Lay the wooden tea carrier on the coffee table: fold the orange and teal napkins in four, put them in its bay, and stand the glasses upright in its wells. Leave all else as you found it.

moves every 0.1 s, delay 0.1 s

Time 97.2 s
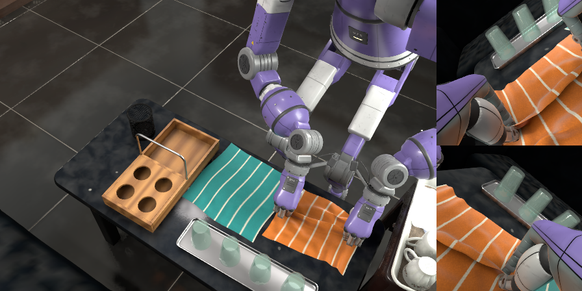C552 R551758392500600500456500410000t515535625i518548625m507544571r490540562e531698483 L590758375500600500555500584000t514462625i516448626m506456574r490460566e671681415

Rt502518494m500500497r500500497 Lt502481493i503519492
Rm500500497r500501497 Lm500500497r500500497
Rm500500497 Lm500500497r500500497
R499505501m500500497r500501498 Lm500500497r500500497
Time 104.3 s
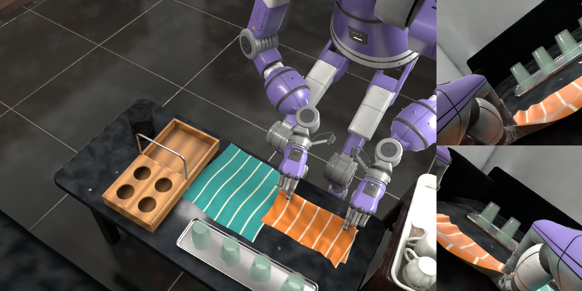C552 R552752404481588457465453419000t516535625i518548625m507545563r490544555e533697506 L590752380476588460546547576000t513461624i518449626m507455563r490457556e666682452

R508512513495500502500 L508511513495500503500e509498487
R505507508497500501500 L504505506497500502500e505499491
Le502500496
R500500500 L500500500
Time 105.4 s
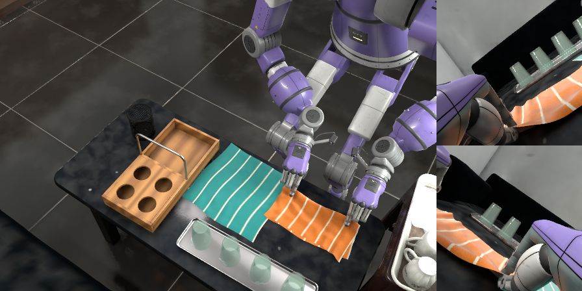C552 R555756408479585452466447422000t516534625i518547624m507544565r490542558e536697508 L593756384473585455544553573000t513462624i517448625m507456566r490459559e669681449

Ri498519500r500500504 Lm500500502r500500505
Ri499506499 Lt500504500i499495500m500500502
Rt500499500 Lm500500502
Li500501500
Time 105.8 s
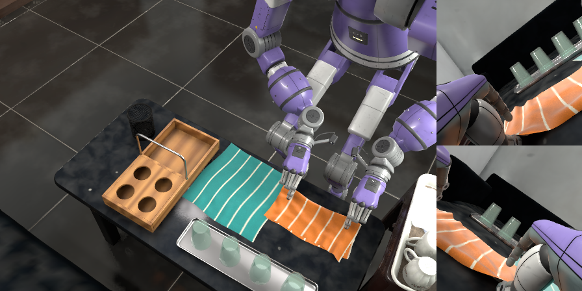C552 R555756408479585452466447422015t515526625i515570626m507543574r490540566e536697508 L592756384473585455544553573014t515473625i515432625m507457572r490460566e669681449

Ri500499500 Lm500500502
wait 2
R503487502505500498500t500497500i500503500 L502487503504500498500t500506500i500497500
R506474504510500496500t500491500i500509500 L505475506509500495500t500513500i500491500
R506473502512497496500t500487500i500513500 L504473502508502494500t500514500i500487500
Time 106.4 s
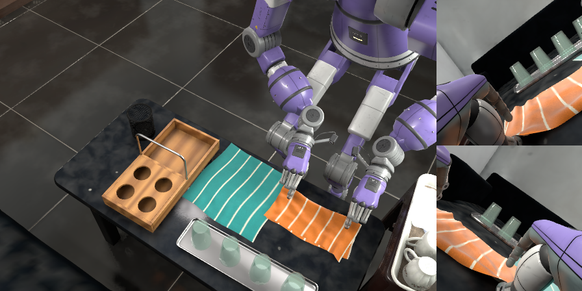C552 R556754408480587454466450421015t515526624i515568625m507543574r490540566e536696510 L593754385474586457545550574015t515475624i515432625m507457574r490460566e669680451

R504480496511495496500 L500477495506504496500t500509500
R503484492510494497500 L497480491505505496500e526493467
R503485492510494497500i500502500 L497484493506505495500e528492455
R504484492510493497500 L498483493507505495500e527490447
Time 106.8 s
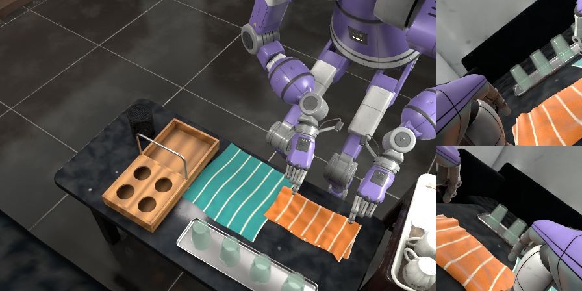C552 R558745408487594468468465412033t515513624i515580625m507543574r490540566e534696510 L594744384479592467551539576034t515487624i515420625m507457574r490460566e673675453

R506485487512488497500 L497474487510506494500
R508485480514481497500 L495463480512509491500
R508490481511475499500e465497460 L493463473512512490500
R506496486507471501500 L492467467510513491500
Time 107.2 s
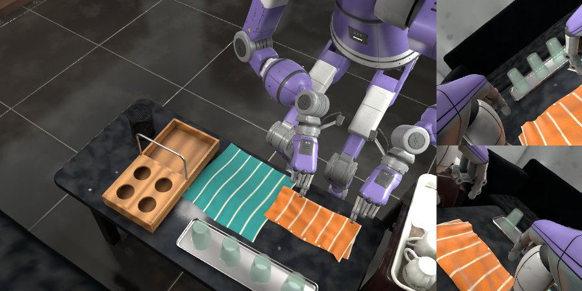C552 R561738403496599484484483403034t515513624i515581625m507543574r490540566e527697500 L592732379486597482562523575035t515488624i515419625m507457574r490460566e684668423

R505501487505469501500 L490471461508513493500
R506503486504469501500 L490477459506513494500
R506505486504469501500 L492482463505511495500
R506505486504470501500 L493486470504509497500
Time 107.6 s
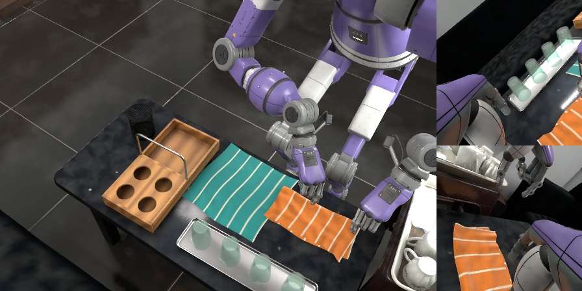C552 R564738397499600491528492404034t515513624i515581625m507543574r490540566e512692485 L589721364495600495578507563035t515488624i515419625m507457574r490460566e682653389

R506505485504470500500 L495489477503507498500
R506505485503471500500 L496492483502505498500
R504505486503475501500 L497495490
R504504489503479501500
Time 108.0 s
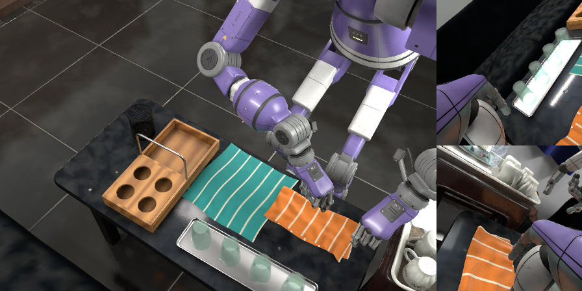C552 R567740391500600496567497425035t515513624i515581625m507543574r490540566e502684467 L586716354500600499584501554035t515488624i515419625m507457574r490460566e678646380

R503503492502484500500e497484473
R502502494502488500500
R501501496501493500500
hold
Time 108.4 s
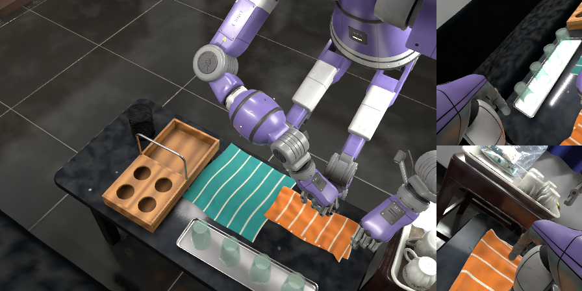C552 R568741388500600499583500445034t515513624i515581625m507543574r490540566e501677455 L586715353500600500584500554035t515488624i515419625m507457574r490460566e678646380

hold
R500502500
R500512500500501500500
R501524500
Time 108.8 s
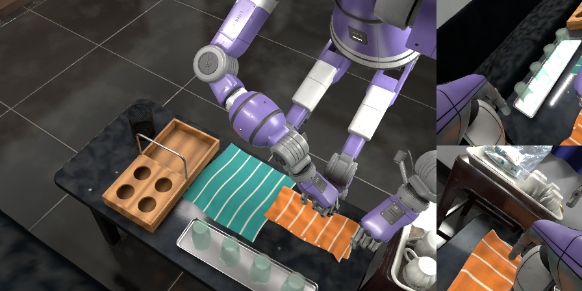C552 R568742388500600500585500447034t515513624i515581625m507543574r490540566e501677454 L586715353500600500584500554035t515488624i515419625m507457574r490460566e678647380

R502529500500501500500
R501528500500501500500
R501523500500501500500
R500518501500501500500
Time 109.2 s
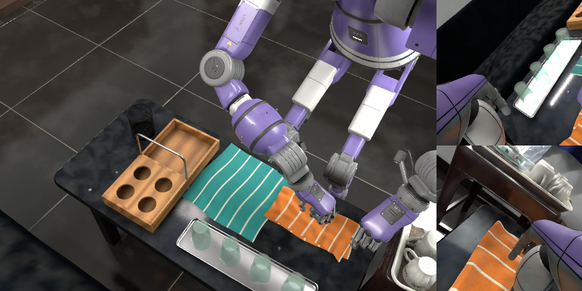C552 R569753387500600500584500445034t515513624i515581625m507543574r490540566e506680455 L586715353500600500584500554035t515488624i515419625m507457574r490460566e678647380

R500515500
R501513500
R501509500
hold
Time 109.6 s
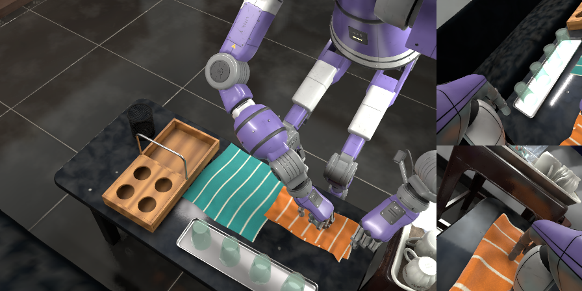C552 R569758387500600500583500445036t515511624i515580625m507543574r490540566e509682454 L586715353500600500584500554035t515488624i515419625m507457574r490460566e678647380

R498507502i500503500
R498505502t501504500
R498504502i500504500
hold
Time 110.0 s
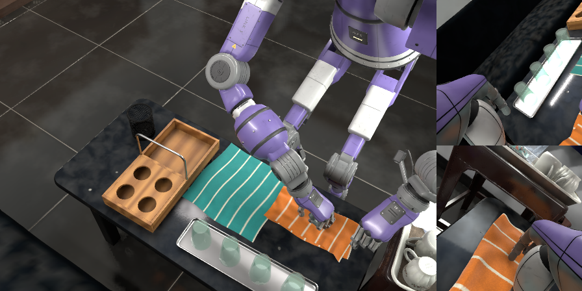C552 R569758387500600500583500445036t515511624i515580625m507543574r490540566e509682454 L586715353500600500584500554035t515488624i515419625m507457574r490460566e678647380

Rt501503500i500503501
Rt501503500i500503501
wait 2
Rt500506500i500496500
Rt500505500
Rt500505500i500495500
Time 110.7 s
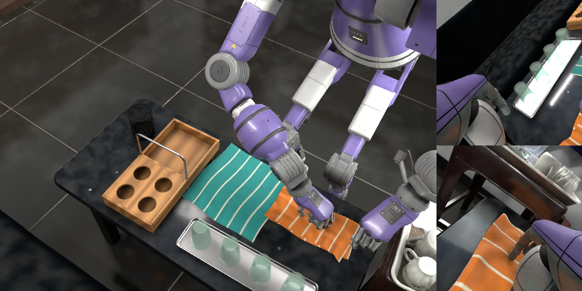C552 R569758387500600500583499445034t515513624i515581626m507543574r490540566e508682455 L586715353500600500584500554035t515488624i515419625m507457574r490460566e678647380

Rt500504500i500495500
Rt500504500i500495500
Rt500504500i500494500
Rt500504500
Rt500504500i500494500
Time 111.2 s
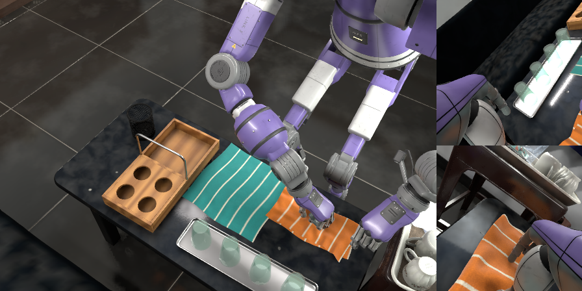C552 R569758387500600500583499445029t515516624i514577626m507543574r490540566e509682455 L586715353500600500584500554035t515488624i515419625m507457574r490460566e678647380

Rt501504500i501493500
Rt501505500i501493500
Ri501492500
Rt500504500i500492499
